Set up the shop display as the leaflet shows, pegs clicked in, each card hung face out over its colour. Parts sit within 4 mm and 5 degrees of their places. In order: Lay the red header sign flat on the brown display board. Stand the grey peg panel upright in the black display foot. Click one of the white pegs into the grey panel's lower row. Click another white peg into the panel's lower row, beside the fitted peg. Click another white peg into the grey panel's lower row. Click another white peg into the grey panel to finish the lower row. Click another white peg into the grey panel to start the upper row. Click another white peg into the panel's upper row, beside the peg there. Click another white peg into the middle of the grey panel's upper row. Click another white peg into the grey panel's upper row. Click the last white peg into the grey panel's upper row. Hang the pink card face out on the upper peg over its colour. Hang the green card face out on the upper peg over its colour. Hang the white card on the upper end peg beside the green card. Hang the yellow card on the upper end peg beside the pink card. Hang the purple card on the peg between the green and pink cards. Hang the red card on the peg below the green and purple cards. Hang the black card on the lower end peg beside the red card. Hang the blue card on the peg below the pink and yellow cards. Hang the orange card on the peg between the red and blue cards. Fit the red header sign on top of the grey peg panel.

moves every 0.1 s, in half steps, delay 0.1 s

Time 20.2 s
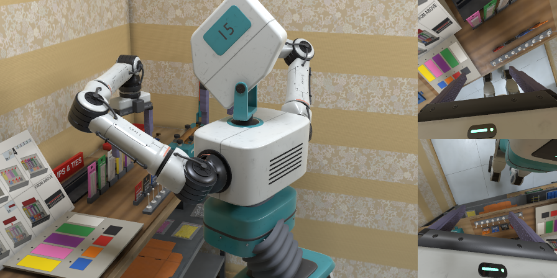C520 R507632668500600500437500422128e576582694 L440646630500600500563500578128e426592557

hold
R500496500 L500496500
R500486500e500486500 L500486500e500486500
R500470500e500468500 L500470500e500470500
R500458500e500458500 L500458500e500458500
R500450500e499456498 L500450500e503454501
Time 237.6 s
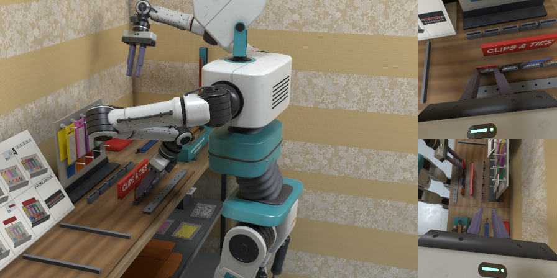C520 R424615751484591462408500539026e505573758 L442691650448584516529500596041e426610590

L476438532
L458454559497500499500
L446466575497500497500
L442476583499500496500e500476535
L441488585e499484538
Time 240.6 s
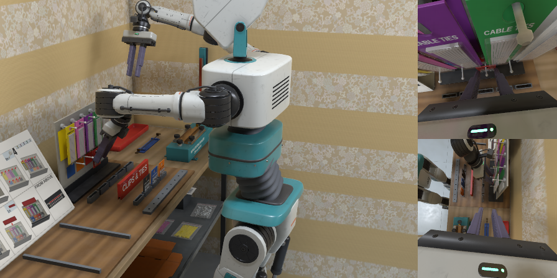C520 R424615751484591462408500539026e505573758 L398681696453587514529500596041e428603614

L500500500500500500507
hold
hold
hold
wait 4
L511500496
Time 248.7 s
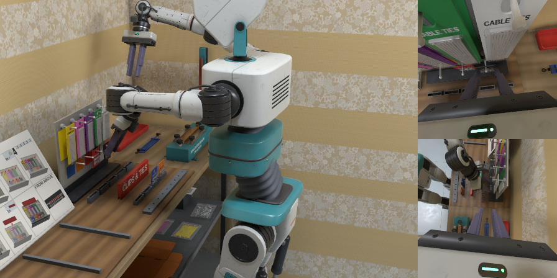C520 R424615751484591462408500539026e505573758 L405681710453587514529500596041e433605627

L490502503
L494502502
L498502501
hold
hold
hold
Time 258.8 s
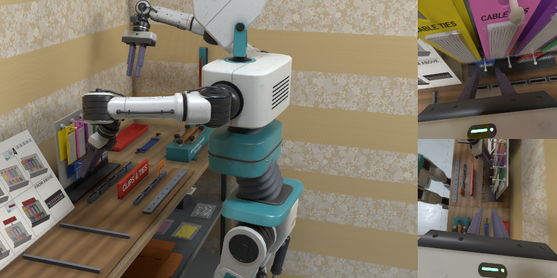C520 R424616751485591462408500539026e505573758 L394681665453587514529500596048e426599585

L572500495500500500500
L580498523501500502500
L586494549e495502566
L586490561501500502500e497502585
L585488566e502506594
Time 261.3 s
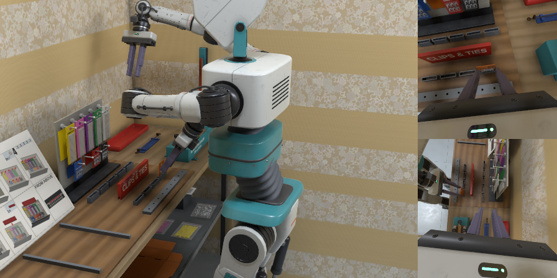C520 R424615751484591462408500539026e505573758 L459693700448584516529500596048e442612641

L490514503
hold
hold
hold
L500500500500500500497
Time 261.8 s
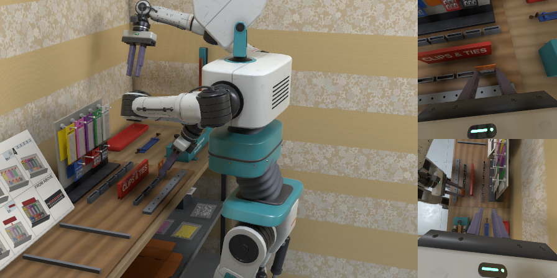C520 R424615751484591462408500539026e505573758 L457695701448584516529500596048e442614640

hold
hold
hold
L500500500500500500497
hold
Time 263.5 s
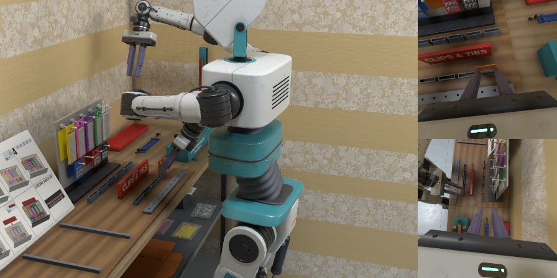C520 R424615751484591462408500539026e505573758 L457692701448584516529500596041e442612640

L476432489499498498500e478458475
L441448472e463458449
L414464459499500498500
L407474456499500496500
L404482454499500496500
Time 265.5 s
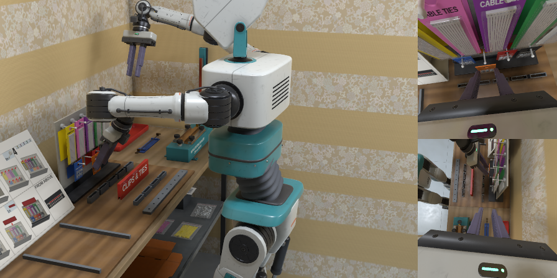C520 R424615751484591462408500539026e505573758 L401680679452586515529500596041e425601598

L481502506
L477500507
L476500505
L479500506
L485502505
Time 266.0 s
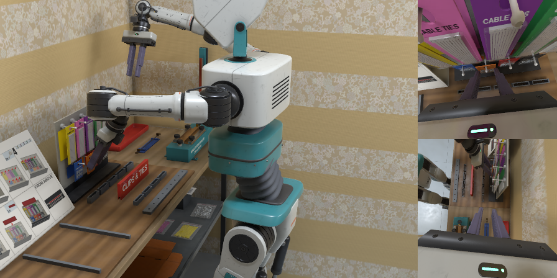C520 R424615751484591462408500539026e505573758 L395681681451586515529500596041e426601599

L490504503
L494504502
hold
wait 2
L500500500500500500507
hold
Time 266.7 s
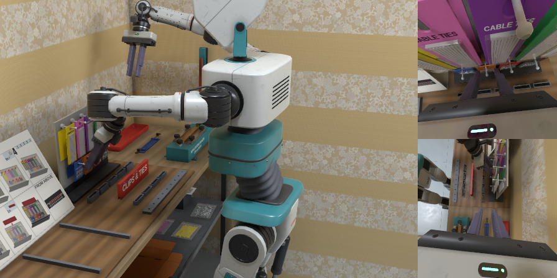C520 R424615751484591462408500539026e505573758 L393681681451586515529500596041e426601600

hold
hold
hold
hold
hold
hold
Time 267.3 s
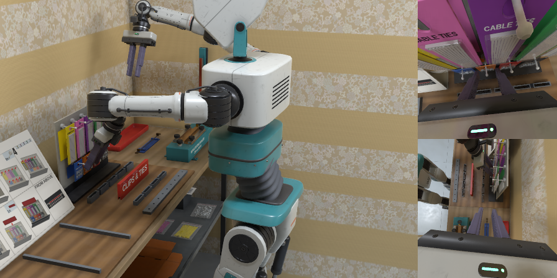C520 R424615751484591462408500539026e505573758 L393681681451586515529500596048e426601600

R511500495 L511500496
R532500488 L531500491
R558502478 L548498485
R579508465498502501500 L559498482
R588524458494502502500 L553488475503504503500e498488473
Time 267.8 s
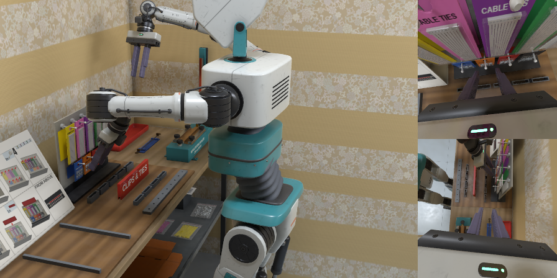C520 R431616748484591463408500539026e514572764 L399681680451586515529500596048e425601598

R586544453491504505500 L531464465509516510500
R573564450487506506500 L510440457515528514500
R552582452483506507500 L499426450518534517500
R533596456481508508500e562552525 L492418448520538519500
R518604463480510508500e547550517 L490418449520538519500
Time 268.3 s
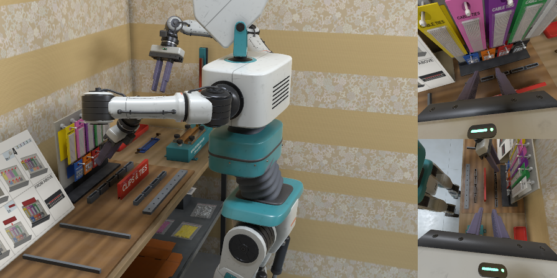C520 R451630736477587456410498543026e540581778 L407669670447578533547494588048e427596577

R508606466480510508500e535550512 L492416448520538519500
R505606467480510510500 L494416445520538519500
R503598470482510510500 L494420447520536519500
R503582476486508509500 L495428456518532517500
R502568480488506508500 L496434459515530514500
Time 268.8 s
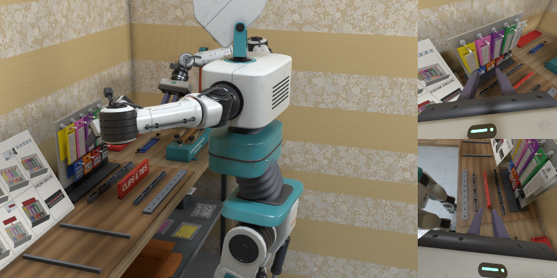C520 R454658726466575444414499552026e549595781 L405647655452559565576490564048e449596538

R502550485489506505500 L495440462515526514500
R501532489 L496444466515524514500
R500524494497502503500 L498448467512524513500
R501518496497502503500 L498448465512524513500
R500508500498502501500 L499444463513526515500
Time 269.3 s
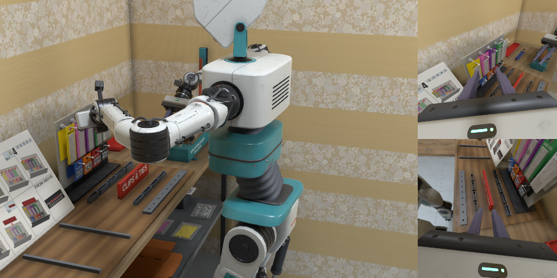C520 R454670722460569440417500555026e551601781 L404630645464543583590494543048e467601525

L502444466512526513500
R500500500 L503456476511520509500
L502474487508512506500
L503490495503506503500
hold
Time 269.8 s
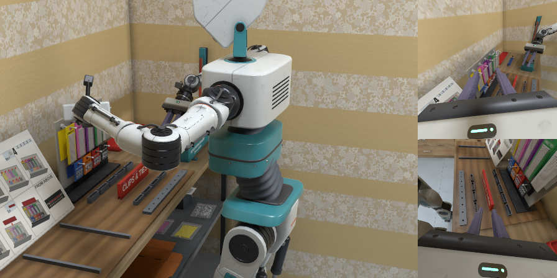C520 R454672722459568439417500556026e551602781 L404618637476531592597500525048e473603522

hold
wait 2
L501502502
hold
L500502500
hold
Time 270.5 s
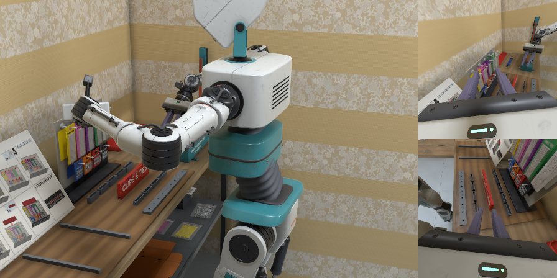C520 R454672722459568439417500556026e551602781 L404618637477531592597500524048e473603522

hold
B500500501
B500500509
B500500524
R499500498 L499500498 B500500541
R499500496 B500500555
L499500498 B500500562
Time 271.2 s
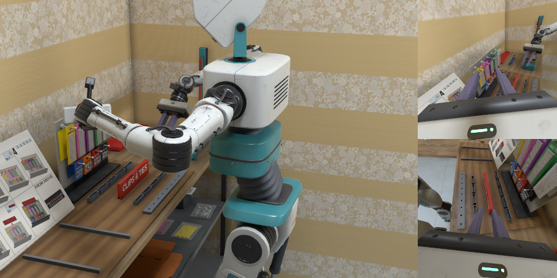C520 R449672716463568437413500550026e542602782 L405618628471531590595500531048e482603518

R499500498 L499500498 B500500562
B500500555
B500500543
L501500502 B500500527
R501500502
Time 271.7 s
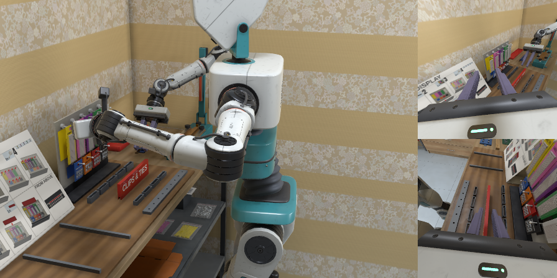C520 R436672695478568430405500530026e512602779 L411618599452531582587500550048e510603509

R501500504 L499500504
hold
hold
hold
R499522496
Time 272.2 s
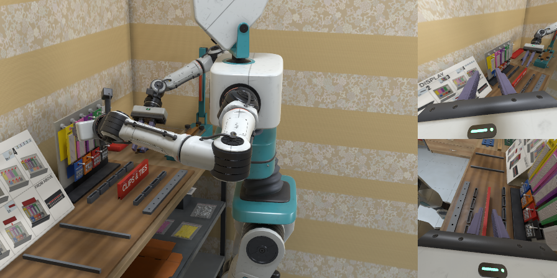C520 R435672694479568430404500529026e510602778 L412618598451531581586500552048e511603508

R497546490
R496562487
R495564485
R494558479
R491546471
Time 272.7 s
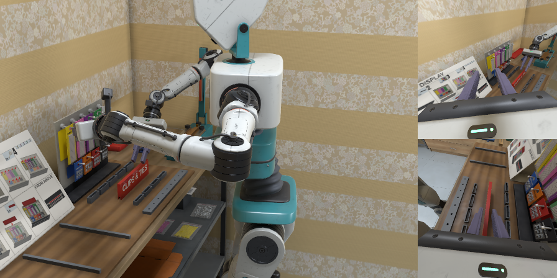C520 R434684691479568430404500529026e505607776 L412618598451531581586500552048e512603508

R491536469
R490526476
R496514487
R499504496
hold
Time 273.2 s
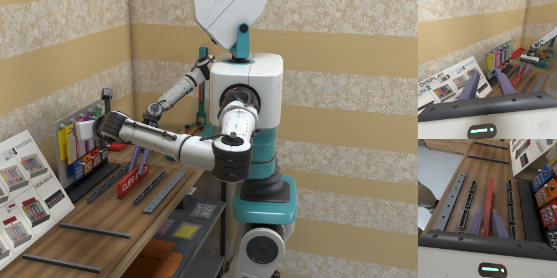C520 R432692685479568430404500529026e499611773 L412618597451531581586500552048e512603508

R500500500
R500500500500500500497
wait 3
R500500500500500500497
hold
R500500500500500500497
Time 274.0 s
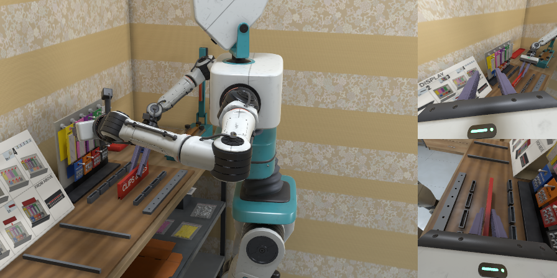C520 R432693684479568430404500529020e499611773 L412618598451531581586500552048e512603508

hold
R500500500500500500497
hold
R500500500500500500497
hold
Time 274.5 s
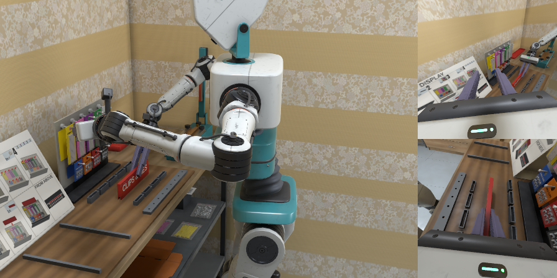C520 R432693684479568430404500529014e499611773 L412618598451531581586500552048e512603508

R500500500500500500497
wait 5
R500496500
R500478500
R500454500
R500428500e509456510
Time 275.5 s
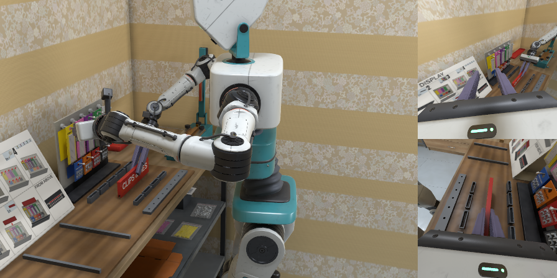C520 R432689685479568430404500529012e499610773 L412618598451531581586500552048e512603508

R498410501
R496400499
R491396499
R480396502
R469398501
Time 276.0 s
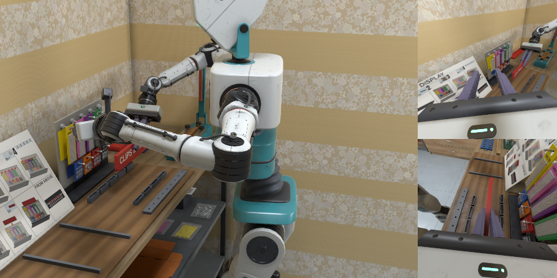C520 R430664685479568430404500529012e503599775 L412618598451531581586500552048e512603508

R461400502
R459402502e479462486
R457402503e476460482
R456402501e475464480
R456406501e472466477
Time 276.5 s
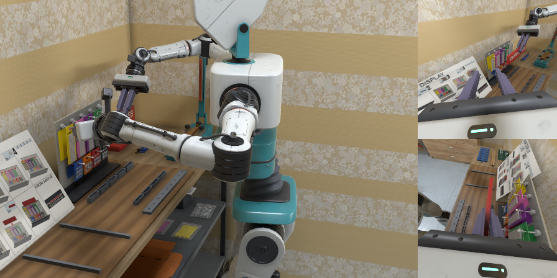C520 R420636685479568430404500529012e499589773 L412618598451531581586500552048e512603508

R453410504
R442428509
R431452515
R426480519
R431500519
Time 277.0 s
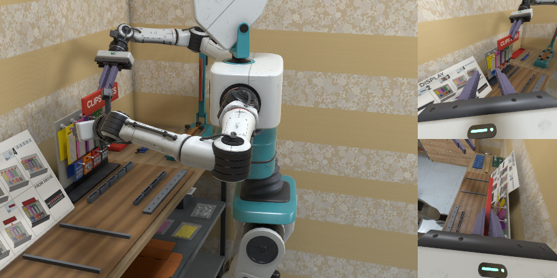C520 R404617688479568430404500528012e489582764 L412618597451531581586500552048e512603508

R442508516
R458508513
R480506508
hold
R500500500
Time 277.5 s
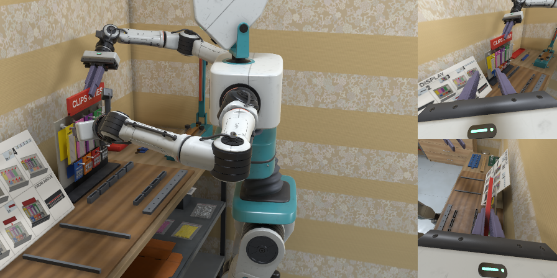C520 R393619691479568430404500528012e479584756 L412618597451531581586500552048e512603508

hold
R496500501
R485502505500502500500
R473506506
R469508508
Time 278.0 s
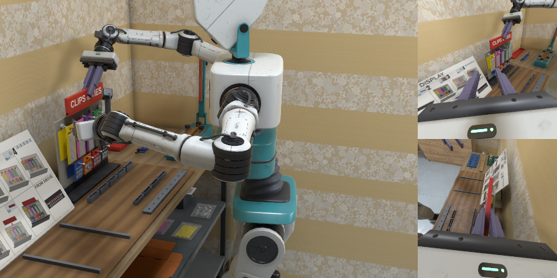C520 R391619692478568430404500529012e479584756 L412618598451531581586500552048e512603508

R469508509
R479506506
R489504504
R494504502
R498506501
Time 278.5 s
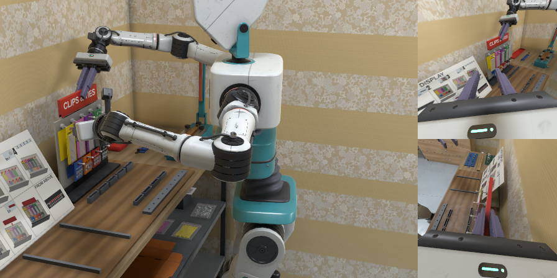C520 R385621694479568430404500529012e474585750 L412618598451531581586500552048e512603508

R500506500
R500508500
R500510500
R500512500
R500510500
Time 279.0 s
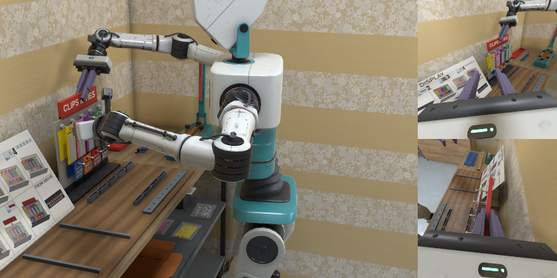C520 R385623693479568430404500529012e473586750 L412618598451531581586500552048e512603508

R500510500
R500508500
R500506500
R501506502499500498500
hold
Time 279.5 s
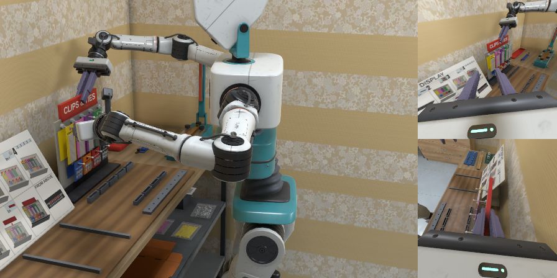C520 R385625693478568430404500529012e474587751 L412618597451531581586500552048e512603508

hold
R500500500
hold
hold
hold
R500500500500500500522
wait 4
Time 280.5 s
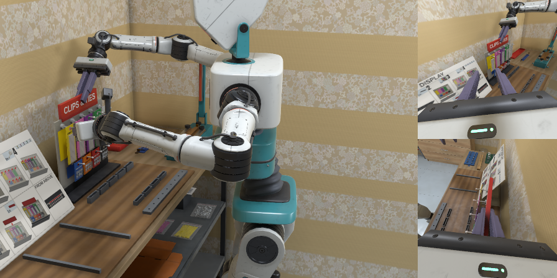C520 R385625694479568430404501529023e473587750 L412618598451531581586500552048e512603508

hold
hold
hold
hold
R504490513
R509478529
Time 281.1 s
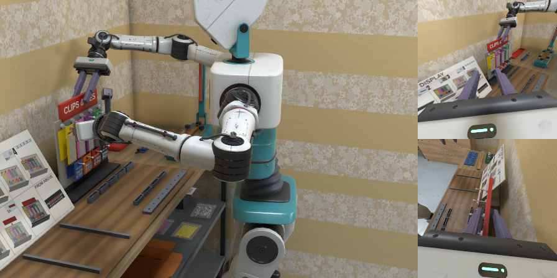C520 R385625694479568430404501529034e473587750 L412618598451531581586500552048e512603508

R512466540
R515458543
R536460535
R561466521
R581472511
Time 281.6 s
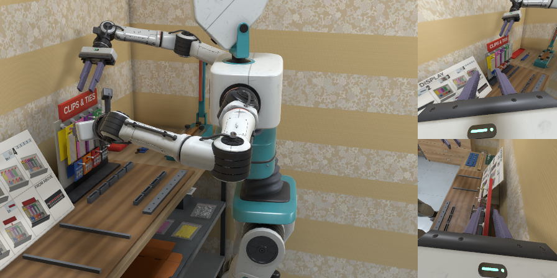C520 R390616703479568430404501530034e478584755 L412618597451531581586500552048e512603508

R593478503
R593482496e580492555
R589484496e572496545
R572488497
R552490499
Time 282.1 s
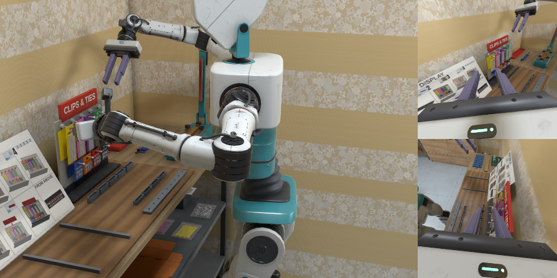C520 R414610704478568430405500530034e498583771 L412618597451531582586500551048e512603508

R527494500
hold
hold
R500502500
hold
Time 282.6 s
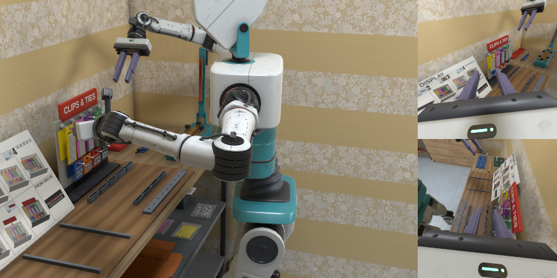C520 R421609704479568430404501530034e504583774 L412618597451531581586500552048e512603508

hold
hold
hold
hold
hold
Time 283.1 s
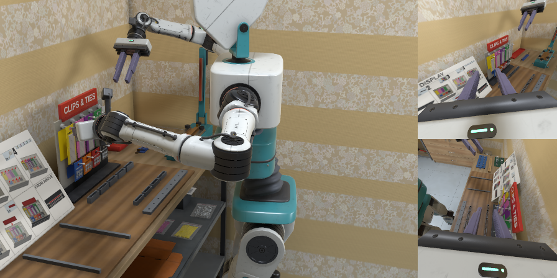C520 R421609704479568430404501529034e504583774 L412618598451531581586500552048e512603508

hold
hold
hold
hold
hold
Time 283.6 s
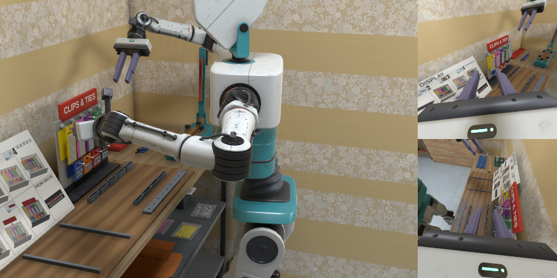C520 R421609704479568430404501529034e504583774 L412618598451531581586500552048e512603508

done
